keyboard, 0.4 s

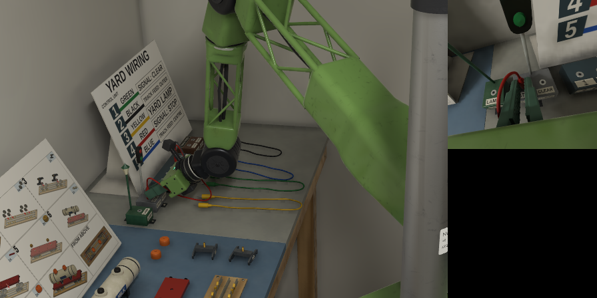R -251 906 1631, -80 55 24, 28 -1 96, 10. Base. Camera 945, -3 44 90, 100 7 0

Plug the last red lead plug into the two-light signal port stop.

> d4 r1 s1 z11
